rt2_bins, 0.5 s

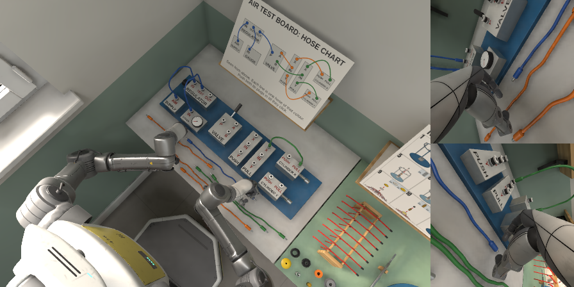R 502 -152 751, -5 -50 -86, 100 -10 0, 19, tips 16 26 123, 17 75 124, 7 47 80, -11 44 71. L 514 283 758, -14 48 -87, -97 9 21, 17, tips 16 -27 122, 17 -74 124, 7 -47 80, -11 -43 71. Base. Camera 329 -218 2036, 20 24 -95, 61 -79 -7

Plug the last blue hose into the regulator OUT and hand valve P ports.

0 128 127 128 128 128 128 209 128 128 128 128 128 128 128 128 128 128 128 128 128 127 128 128 128 128 212 128 128 128 128 128 128 128 128 128 128 128 128 128 128 128
